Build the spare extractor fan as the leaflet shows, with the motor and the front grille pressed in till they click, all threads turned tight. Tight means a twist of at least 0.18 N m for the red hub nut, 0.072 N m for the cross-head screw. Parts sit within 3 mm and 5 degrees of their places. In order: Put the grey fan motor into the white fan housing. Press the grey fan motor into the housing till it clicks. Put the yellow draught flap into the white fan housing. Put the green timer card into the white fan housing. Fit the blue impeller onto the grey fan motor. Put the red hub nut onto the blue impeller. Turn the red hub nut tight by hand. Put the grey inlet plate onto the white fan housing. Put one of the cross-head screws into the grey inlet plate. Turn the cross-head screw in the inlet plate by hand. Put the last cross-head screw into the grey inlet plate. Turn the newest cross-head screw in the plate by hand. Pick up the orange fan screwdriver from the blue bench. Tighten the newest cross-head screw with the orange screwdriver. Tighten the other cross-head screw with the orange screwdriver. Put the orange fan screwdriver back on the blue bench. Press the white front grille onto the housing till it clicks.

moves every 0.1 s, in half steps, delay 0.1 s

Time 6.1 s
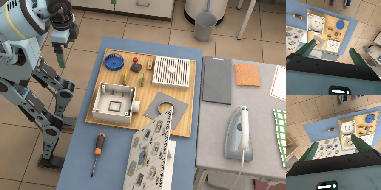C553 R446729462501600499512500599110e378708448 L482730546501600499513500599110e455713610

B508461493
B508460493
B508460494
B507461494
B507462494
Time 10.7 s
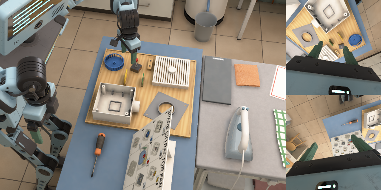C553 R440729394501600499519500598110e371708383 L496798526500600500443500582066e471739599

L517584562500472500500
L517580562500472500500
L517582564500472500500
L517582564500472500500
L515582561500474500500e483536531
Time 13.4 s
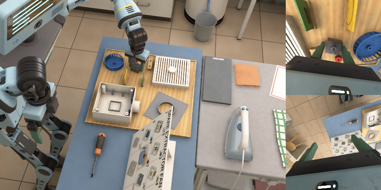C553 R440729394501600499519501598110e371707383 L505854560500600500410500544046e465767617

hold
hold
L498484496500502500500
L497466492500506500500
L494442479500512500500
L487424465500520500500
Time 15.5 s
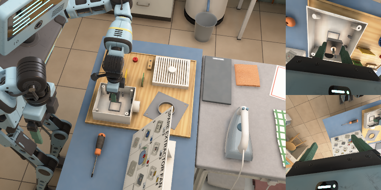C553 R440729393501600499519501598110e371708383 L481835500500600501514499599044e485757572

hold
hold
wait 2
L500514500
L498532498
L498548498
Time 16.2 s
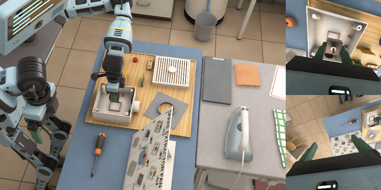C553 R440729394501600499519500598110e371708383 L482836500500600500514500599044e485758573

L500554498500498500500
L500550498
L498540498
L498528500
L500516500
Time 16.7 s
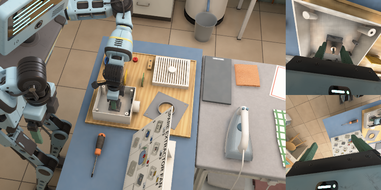C553 R440729394501600499519501598110e371708383 L481849499500600500514500599044e487766570

hold
hold
hold
L500504500
L500500502
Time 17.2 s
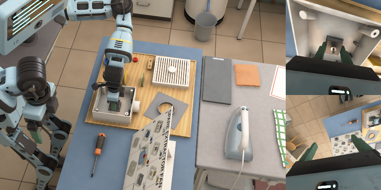C553 R440729394501600499519501598110e371708383 L481851499500600501514499599044e487767569

Le500492500
L500502502
hold
L500504500
hold
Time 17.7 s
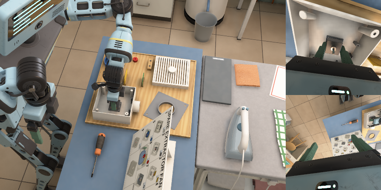C553 R440729393501600499519500598110e371708383 L481851499500600500514499599044e487766569

hold
L498502500
L496502502
L496502500500500500500
L498502498
L502502496
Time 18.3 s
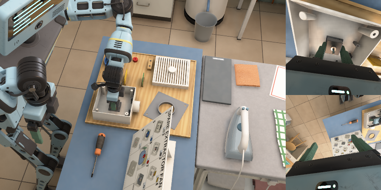C553 R440729394501600499519501598110e371708383 L481851499500600501514499599044e487766569

hold
L506500500
hold
L502500504
L498500504
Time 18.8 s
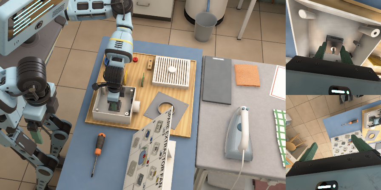C553 R440729393501600499519500598110e371708383 L482851499500600501514499599044e487766569

L498500500
L498502498
hold
hold
hold
L500508500
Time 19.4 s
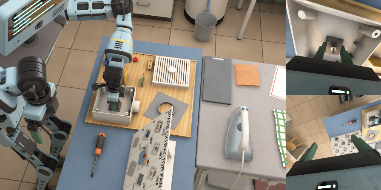C553 R440729394501600499519501598110e371708383 L481852499500600501514499599044e487766569

L500516500
L500520500
L500524500
L500526500
hold
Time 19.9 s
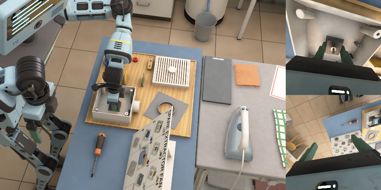C553 R440729394501600499519501598110e371708383 L481852499501600501513499599044e487767569

hold
hold
L500532502
L500536502
L500536502
hold
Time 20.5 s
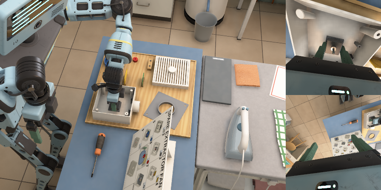C553 R440729394501600499519501598110e371708383 L481853499501600500513500599044e487767569

hold
L500518502
L500502502
L500496500
L500494500
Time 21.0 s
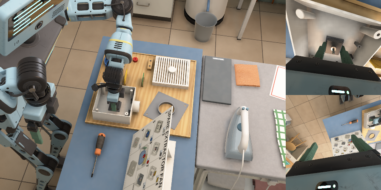C553 R440729393501600499519500598110e371708383 L481853499501600500513500599044e487767570

hold
L500498500
L500498500
hold
L500496500
L500486500
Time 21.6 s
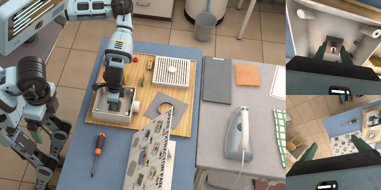C553 R440729394501600499519501598110e371708383 L481852499500600501514499599044e487767569

L500476500
L500482500
L500492500
hold
hold
hold
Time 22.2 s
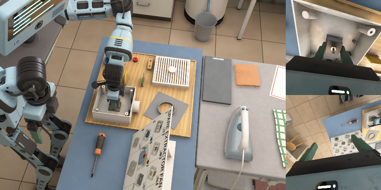C553 R440729394501600499519501598110e371708383 L481848499500600501514499599044e487765570

L500506500
L500514500
L500516500
L500512500
L498506500
L498502500
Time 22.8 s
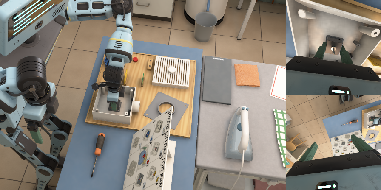C553 R440729394501600499519500598110e371708383 L482851499500600501514499599044e487767570

hold
hold
L500508500
L500516500
L500518500e500506494
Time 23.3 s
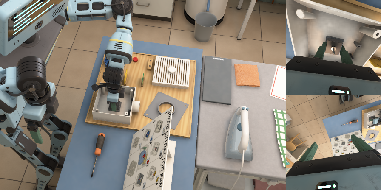C553 R440729394501600499519501598110e371708383 L481852499500600501514499599044e487767569

L500526502e501508492
hold
L500526502
hold
hold
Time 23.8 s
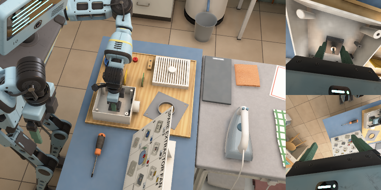C553 R440729394501600499519501598110e371708383 L481852499501600500514499599044e487767569

L500532502
L500536502
L500536502
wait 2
L500518504
L500502504
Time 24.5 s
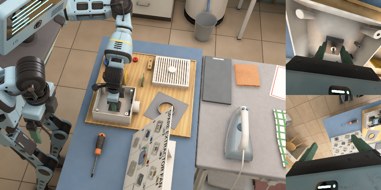C553 R440729394501600499519501598110e371708383 L482853499501600500514500599044e487767569

L500496502
L500494502
hold
L498494500
hold
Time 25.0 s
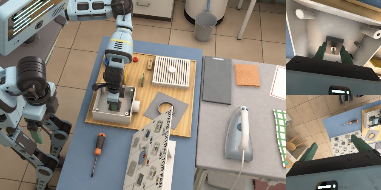C553 R440729394501600499519501598110e371708383 L482852499500600501514499599044e487767569

hold
L500500500
L500504500500500500511
hold
hold
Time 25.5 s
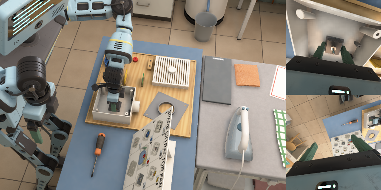C553 R440729394501600499519501598110e371708383 L481852499500600500514500599055e487767569

hold
hold
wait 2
L500486500
L500464500
L500436500
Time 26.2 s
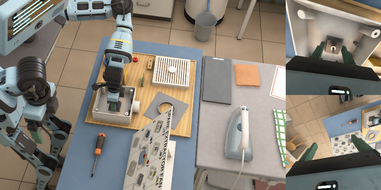C553 R440729393501600499519500598110e371708383 L481850499500600501514499599055e487766569

L502418504
L506422521e487450531
L511442543500500500525
L516470570
L521498592
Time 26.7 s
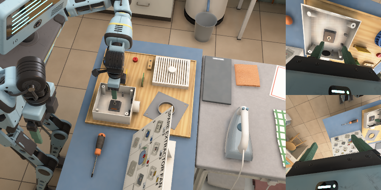C553 R440729393501600499519500598110e371707383 L483832506501600501514499599065e484755577

L526510602
L526514604
L524518598e459508585
L521520590
L517518566
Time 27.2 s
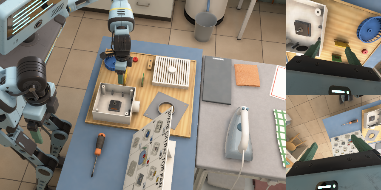C553 R440729394501600499519500598110e371707383 L489836533500600500514500599080e475758602

L511514541500500500500
L504512520
hold
hold
hold
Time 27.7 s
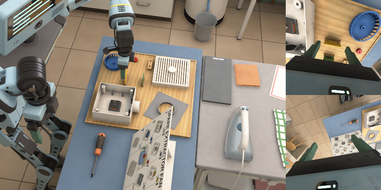C553 R440729393501600499519500598110e371708383 L491838541500600500514500599080e470760611

hold
L500514498
L502528496
L500532498
L500524500
L500514500
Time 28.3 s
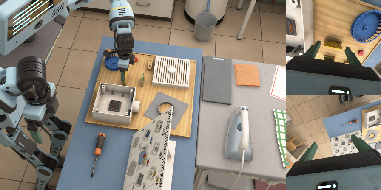C553 R440729393501600499519501598110e371708383 L491843540500600501514499599080e471762609

hold
hold
L500500500500500500479
hold
hold
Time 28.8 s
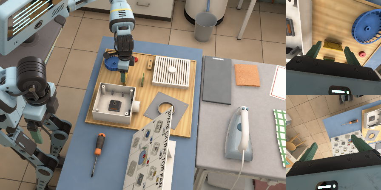C553 R440729393501600499519500598110e371708383 L491845540500600500514500599067e471763609

hold
hold
L500500500500500500494
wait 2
L500486500
L500470496
L503448486
L506432474e505464484
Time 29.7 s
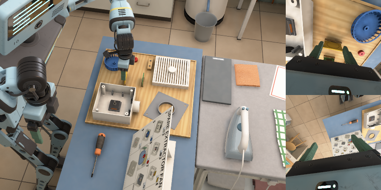C553 R440729394501600499519501598110e371708383 L491842540500600500514500599063e471762610

L508430454e517458463
L511440437
L512462421
L515478411
L516494403
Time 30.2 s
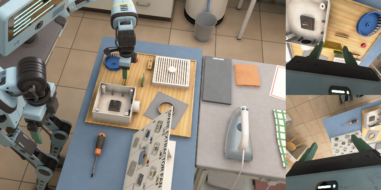C553 R440729393501600499519501598110e371708383 L494826526500600501514499599063e476754599

L516500403500500500500e532492404
L515502409
L513504419
L507508440
L507504464
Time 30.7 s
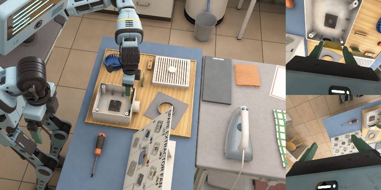C553 R440729393501600499519501598110e371707383 L498826501500600501514499599063e484753574

L503504484
hold
hold
hold
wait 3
L502520502
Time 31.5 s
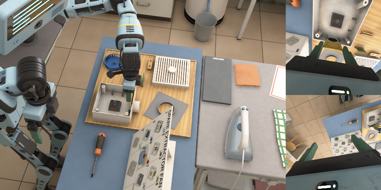C553 R440729393501600499519501598110e371707383 L499826496500600501514499599063e485754570

L502540502500500502500
L500542502
L500526500
L500514500
hold
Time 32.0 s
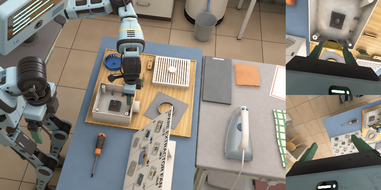C553 R440729394501600499519501598110e371707383 L499833497499600501514499599063e486758569

L500506500
L500506500500500502500
hold
hold
L498504500
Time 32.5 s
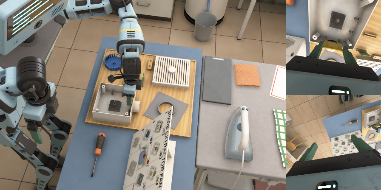C553 R440729393501600499519500598110e371707383 L499833497499600502514499599063e486758569

L496502500
hold
hold
L498500498
L500500498
L502500500
